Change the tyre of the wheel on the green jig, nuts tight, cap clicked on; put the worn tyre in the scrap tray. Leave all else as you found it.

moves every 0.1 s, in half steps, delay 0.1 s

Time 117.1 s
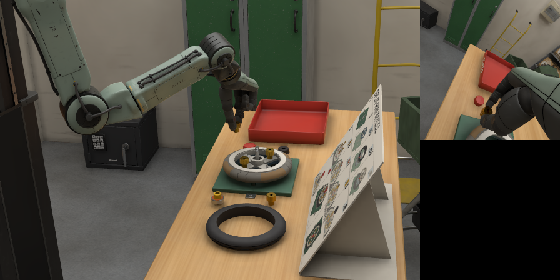C524 R510668666500600499554501584006t519537649i521572650m508554576r487552568e421632605

R478550551502546498500
R481552547500546498500
R484558540500546498500
R486562530500542498500
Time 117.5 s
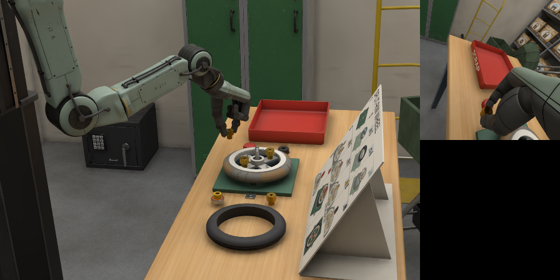C524 R506677676500600500578500563006t519537649i521572650m508554576r487552568e415633606

R491550517500526498500
R497532507500510498500
R498514500500502500500
hold
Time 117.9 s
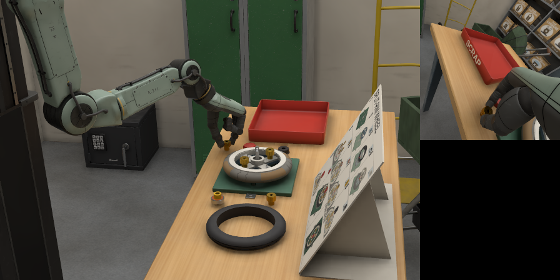C524 R504689682500600500591500541006t519537649i521572650m508554576r487552568e414633607

R500502500
R500502500
Rt503512497i502489497
Rt501505499i501496499
